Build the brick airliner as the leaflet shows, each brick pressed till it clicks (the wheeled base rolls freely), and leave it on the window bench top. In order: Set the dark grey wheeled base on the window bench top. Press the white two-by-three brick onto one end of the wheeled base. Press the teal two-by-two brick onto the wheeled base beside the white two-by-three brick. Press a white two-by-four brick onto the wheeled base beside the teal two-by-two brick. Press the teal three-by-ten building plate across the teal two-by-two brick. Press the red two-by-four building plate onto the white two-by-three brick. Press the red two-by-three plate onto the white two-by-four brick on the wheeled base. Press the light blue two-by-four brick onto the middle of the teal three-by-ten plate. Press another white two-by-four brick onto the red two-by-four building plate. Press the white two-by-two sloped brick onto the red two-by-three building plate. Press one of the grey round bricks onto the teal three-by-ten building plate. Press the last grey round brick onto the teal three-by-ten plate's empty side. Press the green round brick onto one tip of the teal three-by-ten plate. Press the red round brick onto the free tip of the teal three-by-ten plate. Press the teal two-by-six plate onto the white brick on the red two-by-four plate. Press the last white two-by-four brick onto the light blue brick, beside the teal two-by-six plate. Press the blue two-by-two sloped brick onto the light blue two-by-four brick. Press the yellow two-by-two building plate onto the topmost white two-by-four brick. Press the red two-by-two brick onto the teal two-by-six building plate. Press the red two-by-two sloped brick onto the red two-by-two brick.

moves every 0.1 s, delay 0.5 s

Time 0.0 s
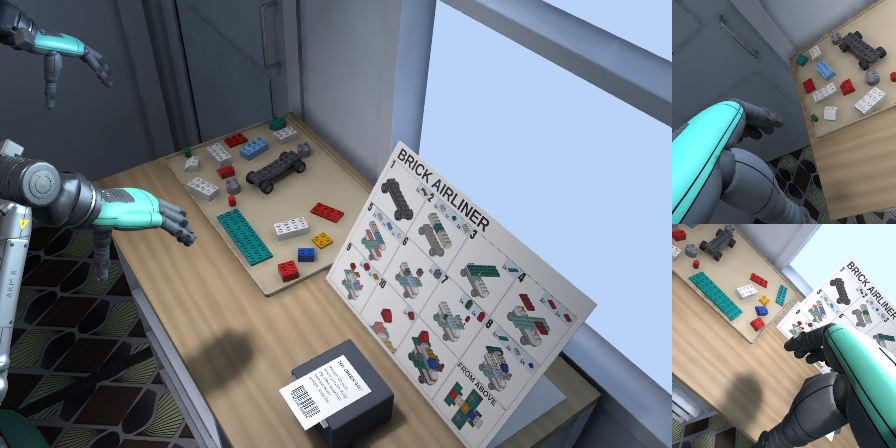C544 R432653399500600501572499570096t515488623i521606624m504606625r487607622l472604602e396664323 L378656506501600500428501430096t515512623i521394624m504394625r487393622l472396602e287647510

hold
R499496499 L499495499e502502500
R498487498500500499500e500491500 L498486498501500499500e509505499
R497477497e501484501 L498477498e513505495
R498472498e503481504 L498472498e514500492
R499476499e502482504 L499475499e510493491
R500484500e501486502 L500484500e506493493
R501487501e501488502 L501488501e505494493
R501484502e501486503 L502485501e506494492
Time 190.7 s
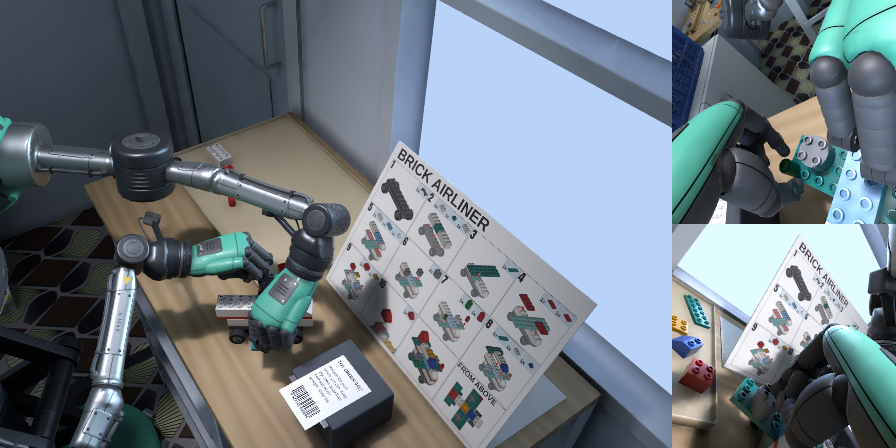C544 R468698428557582508579443524000t521544580i518547624m506544575r490540566l478539560e412700337 L476703397500600499567501574014t515474624i515432625m506456569r490459563l478460557e421657449

L519489551500490500500m500500502l500500501
L518496557500489500500m500500502l500501501
R500500500 L513500560500490500500e498497533
R500498499501499500500 L506502561501492500500
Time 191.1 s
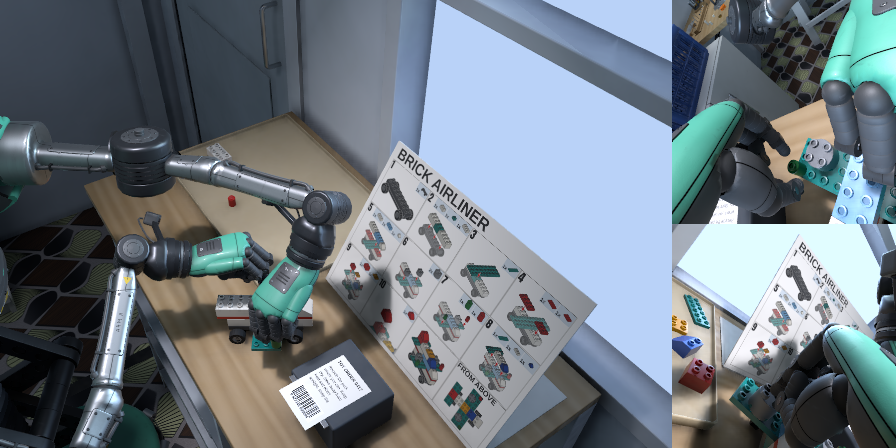C544 R468698428557582508579443524000t521544580i518547624m506544575r490540566l478539560e412700337 L478695401500600499565501576015t515474625i515432626m506456571r490460566l478460558e422654451

R501493497503496502500 L496503561501494500500
R504491494506492504500 L487505559500496500500
R507493490510486506500 L478507557
R509498486514481508500e491495455 L471508554e473507557
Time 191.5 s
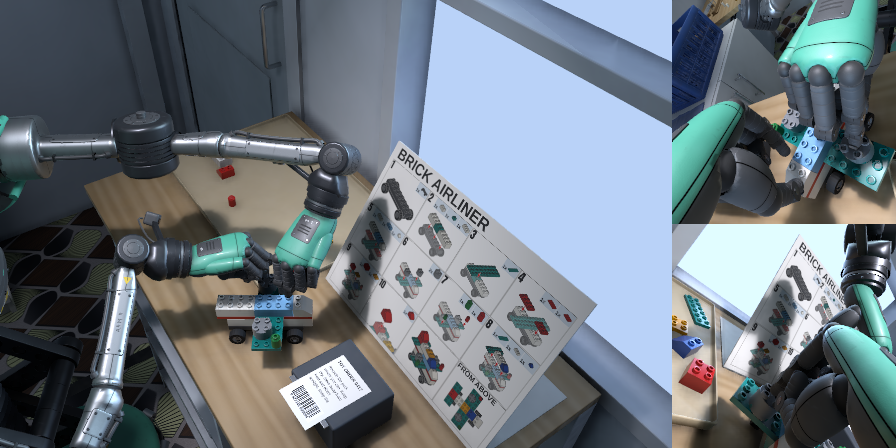C544 R468698428557582508579443524000t521544580i518547624m506544575r490540566l478539560e412700337 L484693421500600499554501584014t515474625i515432626m507456573r490460566l478461559e422653458

R510499483517477510500 L466509550501502501500e469505552
R511500483517476512500 L464509547500503501500e468506545
R511501484516478512500 L465509543500503501500e468506538
R512500485515479512500 L467508541e468504533
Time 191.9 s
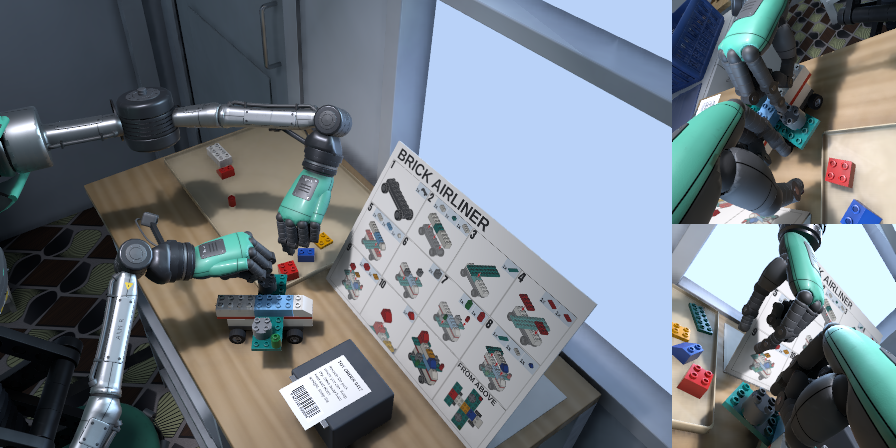C544 R470695427553583518579444527000t521544580i518547624m506544575r490540566l478539560e412700333 L482694446500600499547500588014t515474625i515432626m507457574r490460566l479461560e417654478

R511500487513481511500 L469508538500502500500e469503528
R511500487511484510500e503483488 L470507537500502501500e470502524
R510501489509486509500e500498500 L471506537500502501500e471500520
R507503492508488508500 L472508537
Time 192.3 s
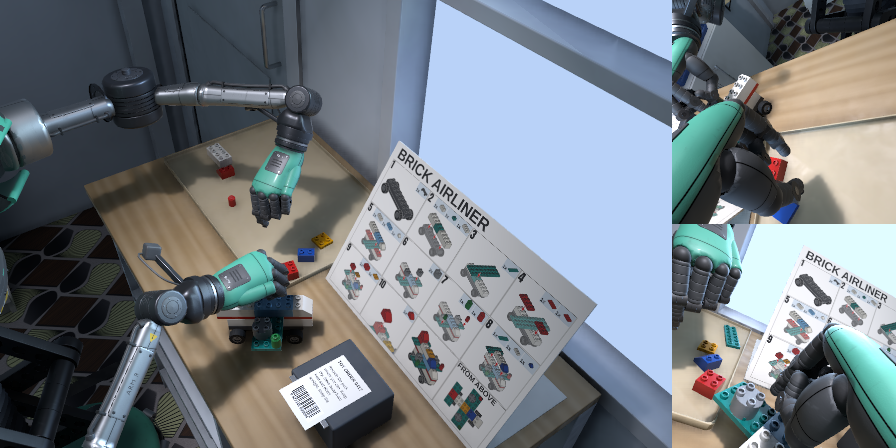C544 R473695421526581553576449541000t521544580i518547624m506544575r490540566l478539560e407694311 L466699469501600500550500587014t515474625i515432626m507457574r490460566l479461560e401658505

R504502496507490506500 L474511535500501500500
R502502498 L480513526
L488512516
L495507506
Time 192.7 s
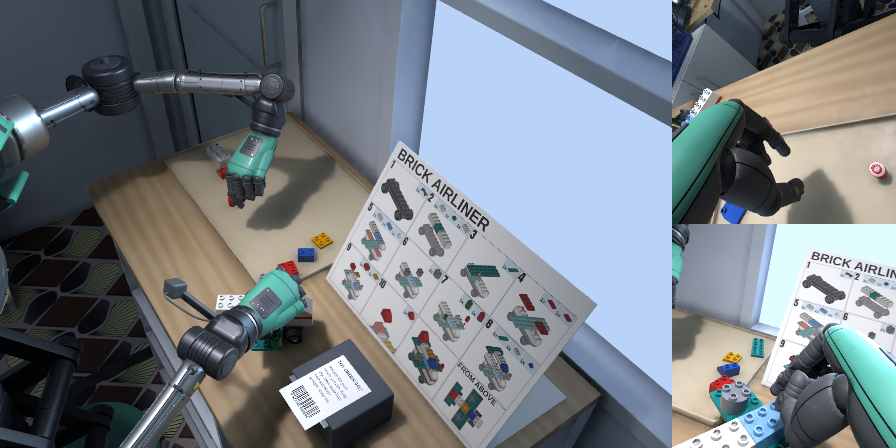C544 R477695416500573568572453551000t521544580i518547624m506544575r490540566l478539560e408687305 L453702485500600500552500586014t515474625i515432626m507457574r490460566l479461560e388659516

L499503501
hold
R499500500
L500502500
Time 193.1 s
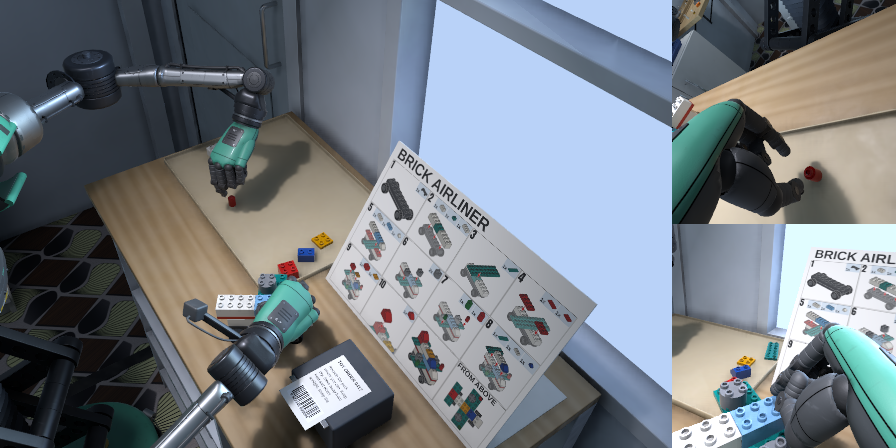C544 R478696415490568572570453554000t521544580i518547624m506544575r490540566l478539560e408690308 L445706496501600500552500585014t515474625i515432626m507457574r490460566l479461560e380659520

L500510500
L501518500
L501519500
L500516500
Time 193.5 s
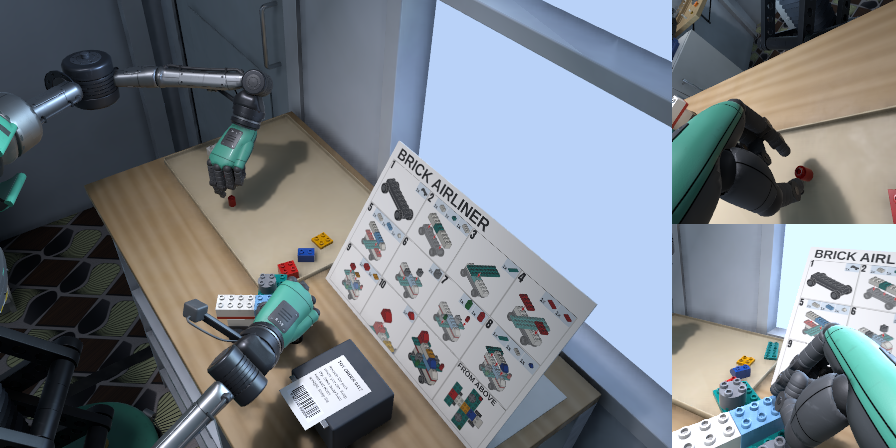C544 R478696415490568572570453554000t521544580i518547624m506544575r490540566l478539560e408690308 L445708497500600500553500585014t515474625i515432626m507457574r490460566l479461560e379660520

L500508500
hold
hold
hold
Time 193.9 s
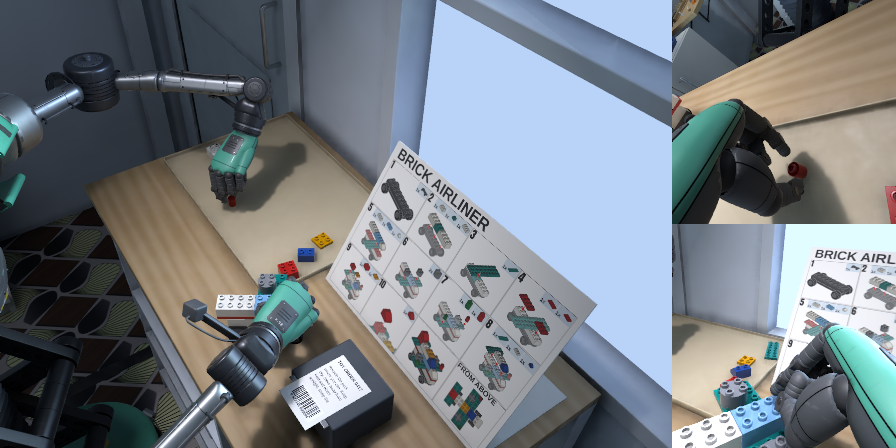C544 R478696415490568572570453554000t521544580i518547624m506544575r490540566l478539560e408690308 L445713497500600500552500585014t515474625i515432626m507457574r490460566l479461560e379661520

L500500500t500498500i500503500
Lt500494500i500506500
Li500507500
Lt500495500i500507500
Lt500495500i501507500
Lt500495500i501507500
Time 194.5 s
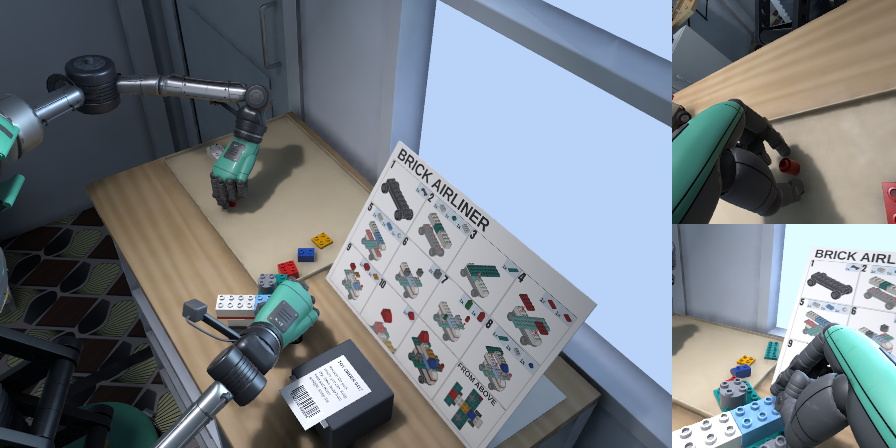C544 R478696415490569572570453554000t521544580i518547624m506544575r490540566l478539560e408690308 L445716497500600500553500585014t515474625i515433626m507457574r490460566l479461560e379662520

Lt500496499i501506498
Lt501491497i502511496m500500498r500500498l500499498
Lt502485494i503515493m500500497r500500497l501500497
Ll501499497
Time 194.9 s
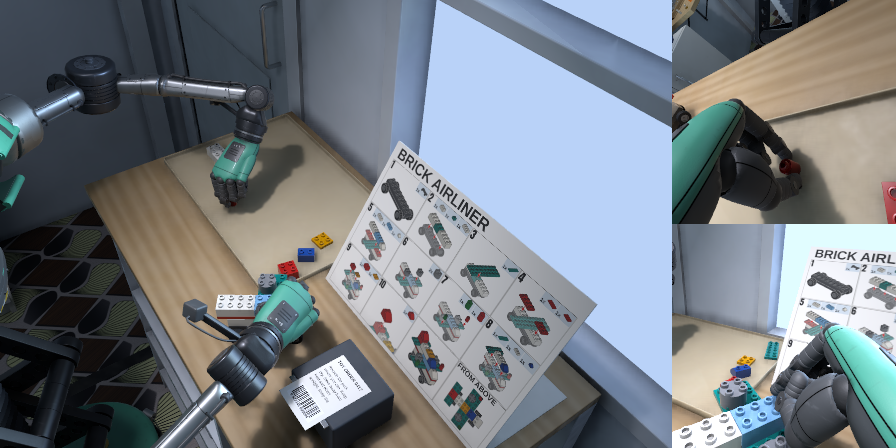C544 R478696415490569572570453554000t521544580i518547624m506544575r490540566l478539560e408690308 L445716497500600500553500585005t515468625i515440626m507456574r490460566l479461560e379662520

Lt502483495i502515495m500500497r500500497l501499497
Lm500500497r500500497
Lm500500497l500500498
Lt502485495i503516494m500500497r500500497l500500498
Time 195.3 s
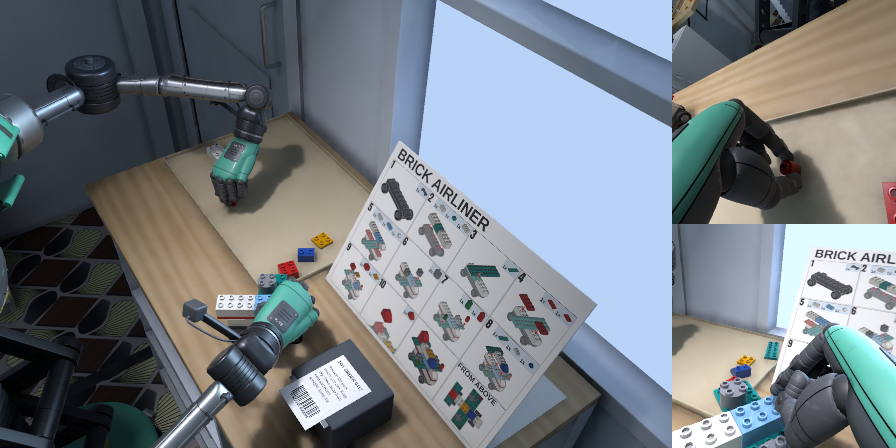C544 R478696415490568572570453554000t521544580i518547624m506544575r490540566l478539560e408690308 L445716497500600500553500585004t515468625i516442626m507456573r490460565l478461559e379662520

L500498500
L500490499m500500497r500499497l500499498
L500479499
L503467493500496500500m500500497r500499498l500499498
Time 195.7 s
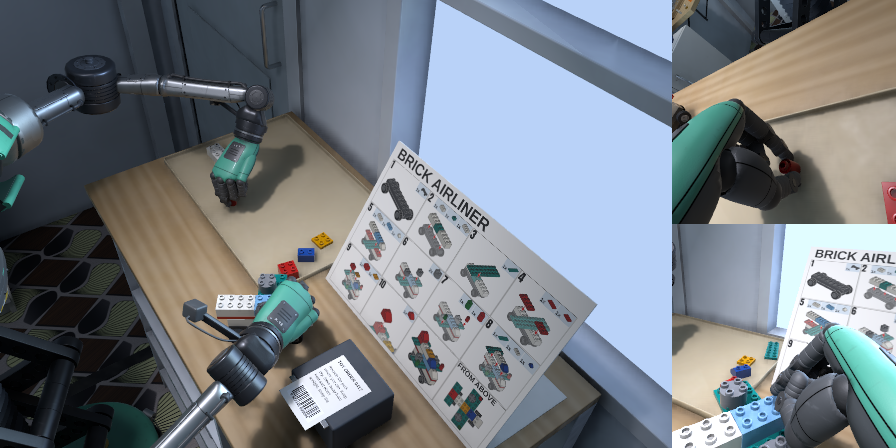C544 R478696415490568572570453554000t521544580i518547624m506544575r490540566l478539560e408690308 L445716497500600500552500585003t515467624i516442626m507456569r490460561l479460555e379662520

L508459484500491500500e503488500
L514461471500483500500
L520467459501475501500t503484495m500499499r499499499l500499499
L524477450500470501500
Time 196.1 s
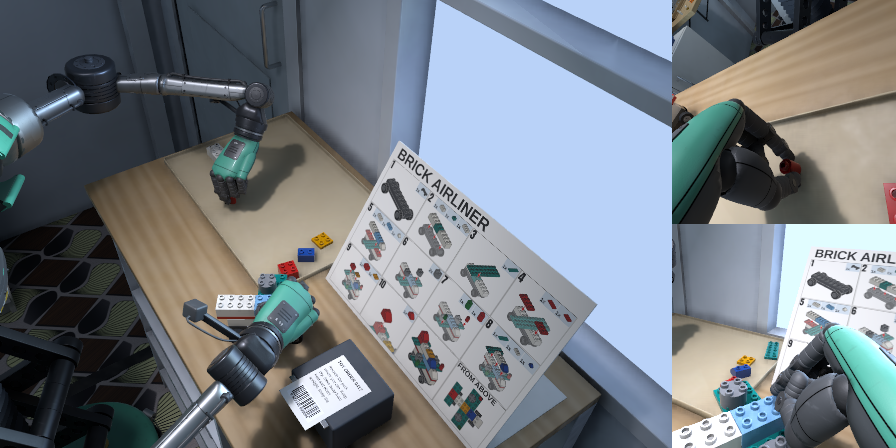C544 R478696415490569572570453554000t521544580i518547624m506544575r490540566l478539560e408690308 L445713497500600500552500585003t515467624i517442626m507456566r490459558l479459553e379662520

L526486446500468500500
L527493444500467499500e509497495
L527497443500466499500e510496494
L527500443500466499500e513496492
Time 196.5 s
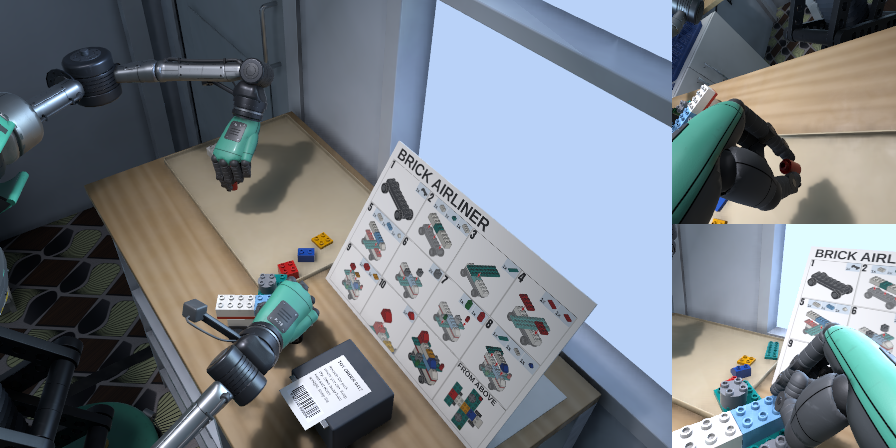C544 R478696415490569572570453554000t521544580i518547624m506544575r490540566l478539560e408690308 L449698488500600500536500593003t515467624i517442626m507456564r490459557l478459551e380658520

L527501444500466499500e518496489
L526501447500468499500t504484495i501515494r500499499
L524501451500471499500
L518504462500477499500
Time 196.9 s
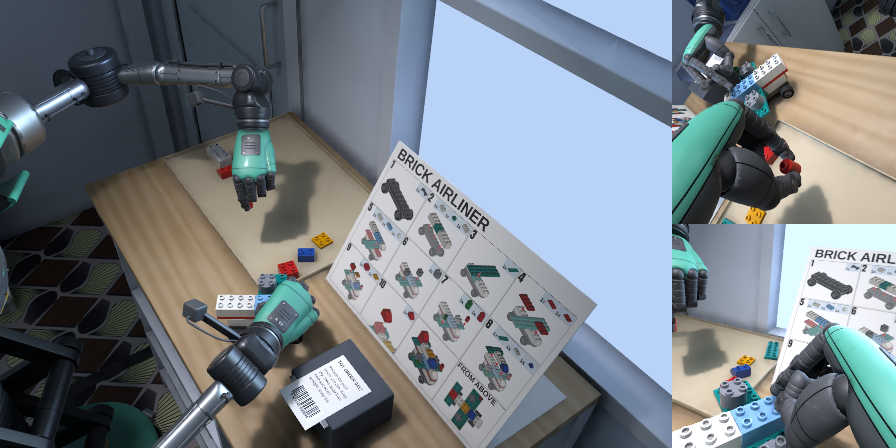C544 R478696415490569572570453554000t521544580i518547624m506544575r490540566l478539560e408690308 L462692463499600501485499599003t515467624i517442626m507455563r490458556l478458551e386656517

L512509475500484499500
L506508487500491499500
L502504495
L500501500500499499500
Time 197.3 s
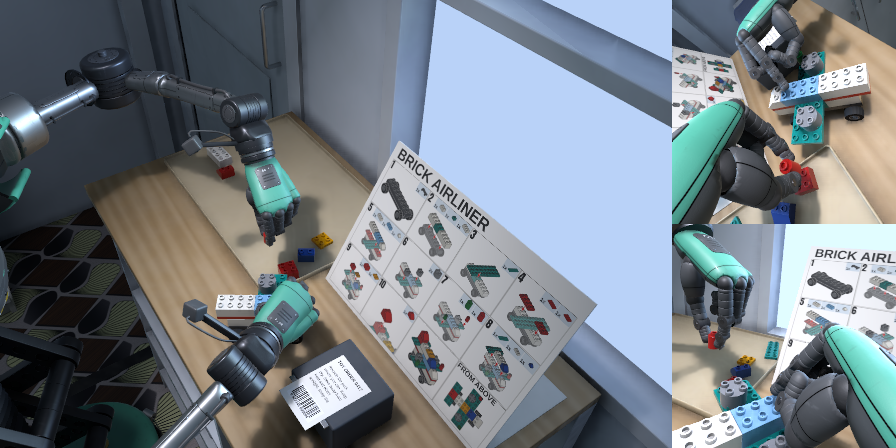C544 R478696415490568572570453554000t521544580i518547624m506544575r490540566l478539560e408690307 L473692441499600501443499582003t516467624i516442626m507455563r490457556l478458551e394654511

hold
hold
L501503499500500499500
R501500499500501500500 L502508498501500497500
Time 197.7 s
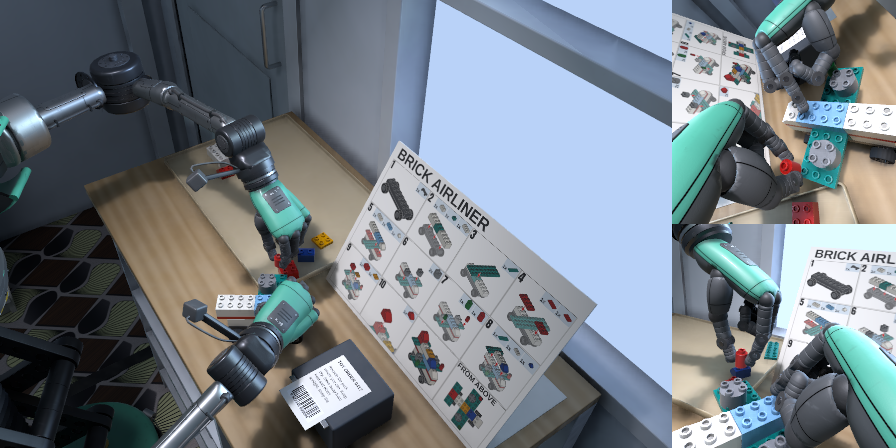C544 R478696415490569572570453554000t521544580i518547624m506544575r490540566l478539560e408690307 L476695434499600500431499572003t517467625i516442626m507455563r490457556l478458551e398654508

L502512499501500497500
L501513500
R499501500 L500510500t501484495
L500505500
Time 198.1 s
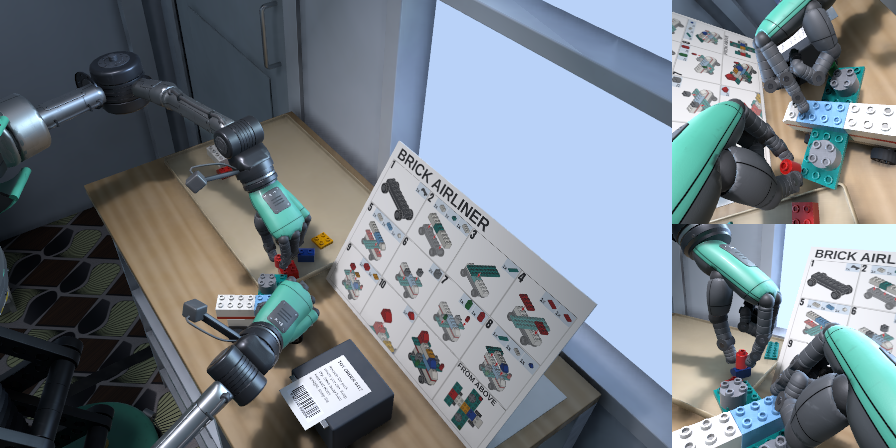C544 R478696415490569572570453554000t521544580i518547624m506544575r490540566l478539560e408690307 L476695434500600500431500572003t517467625i516442626m507455563r490457556l478458551e398654508

R500501500 L500502500
R500501500 L500501500
L499501500
R500501500 L499502500
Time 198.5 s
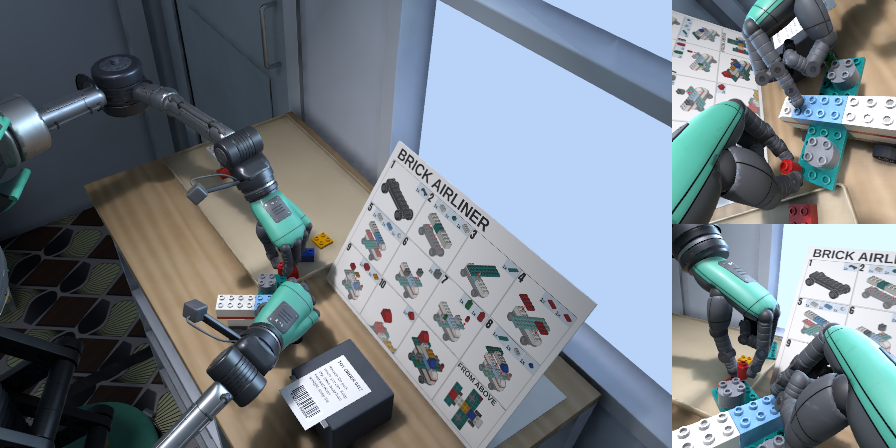C544 R478696415491569572570453554000t521544580i518547624m506544575r490540566l478539560e408690307 L477700434503600501431501572003t517467625i516442626m507455563r490457556l478458551e398656508

R500501500
L500501499
R500501500
R500502500 L500501501
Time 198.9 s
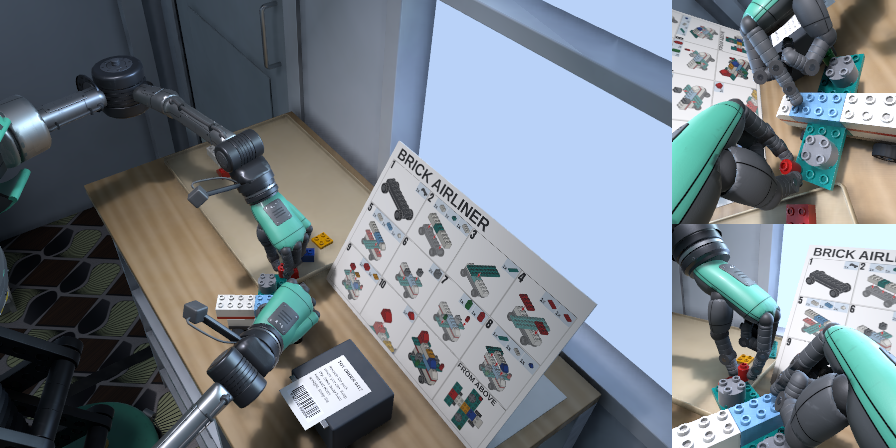C544 R478697415491569572570453554000t521544580i518547624m506544575r490540566l478539560e408690307 L477701434503600501431501572003t516467625i516442626m507455563r490457556l478458551e398656508

hold
R499501500 L500500500e500496500
hold
hold
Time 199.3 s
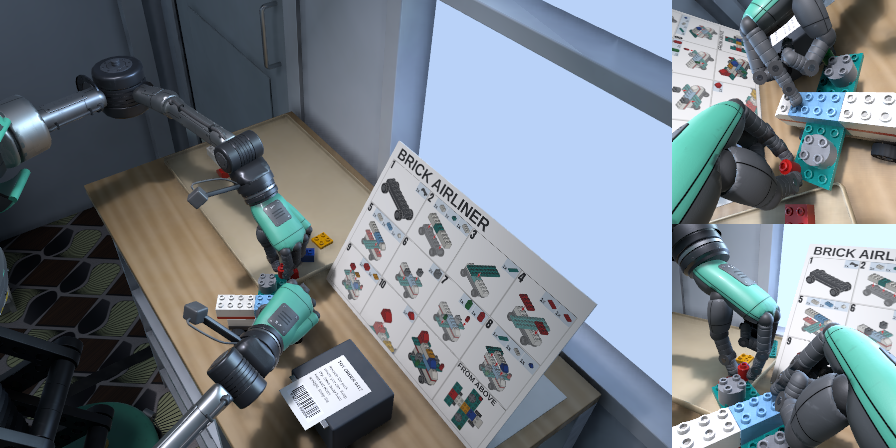C544 R478697415491569572570453554000t521544580i518547624m506544575r490540566l478539560e408690308 L477701433503600501431501572003t516467624i516442626m507455563r490457556l478458551e398656508

hold
R501503499
R501505499 L500501500t501482494i503517494
R500505499 L500502500i503518493
